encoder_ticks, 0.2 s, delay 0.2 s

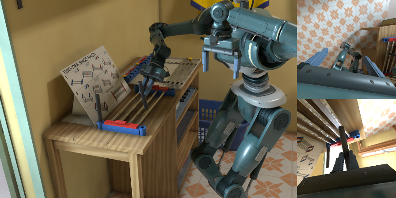R joints 73 51 -88 128 38 -59 54, 464 -99 158, 60 35 -72, -54 84 -4, 18. L joints 144 70 -112 127 -58 103 -94, 300 279 353, -1 0 -100, 48 -88 0, 110. Torso joints 383. Base. Camera 898 1272 784, -29 -86 -42, -94 34 -5
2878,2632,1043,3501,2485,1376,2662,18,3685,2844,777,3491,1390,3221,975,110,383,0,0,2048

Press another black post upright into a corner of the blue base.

2775,2471,1065,3429,2202,1363,2826,9,3685,2844,777,3491,1391,3220,975,110,382,0,0,2048
